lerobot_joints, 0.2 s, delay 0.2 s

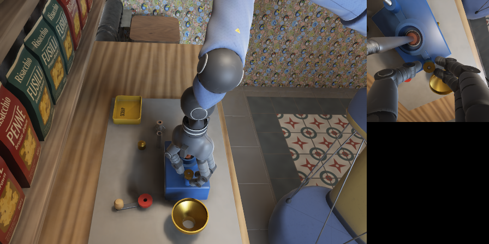R joints 116 23 -120 95 -68 22 32, 816 -92 130, 0 1 -100, -62 79 0, 28, tips 0 -26 177, 15 25 178, -15 25 178. Torso joints 592. Camera 1050 344 843, -29 -63 -72, -93 36 7
{"j1.pos": 116.3, "j2.pos": 22.6, "j3.pos": -120.0, "j4.pos": 95.3, "j5.pos": -68.3, "j6.pos": 21.9, "j7.pos": 32.5, "grip.pos": 18, "thumb_x.pos": 0.0, "thumb_y.pos": -25.7, "thumb_z.pos": 176.5, "index_x.pos": 15.2, "index_y.pos": 24.7, "index_z.pos": 178.0, "middle_x.pos": -15.2, "middle_y.pos": 24.7, "middle_z.pos": 177.7, "t1.pos": 591.9}

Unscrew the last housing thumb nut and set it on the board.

{"j1.pos": 114.4, "j2.pos": 23.6, "j3.pos": -116.9, "j4.pos": 95.1, "j5.pos": -71.1, "j6.pos": 20.3, "j7.pos": 65.1, "grip.pos": 14, "thumb_x.pos": 0.0, "thumb_y.pos": -21.4, "thumb_z.pos": 176.6, "index_x.pos": 15.2, "index_y.pos": 22.6, "index_z.pos": 177.8, "middle_x.pos": -15.2, "middle_y.pos": 23.2, "middle_z.pos": 177.7, "t1.pos": 592.3}
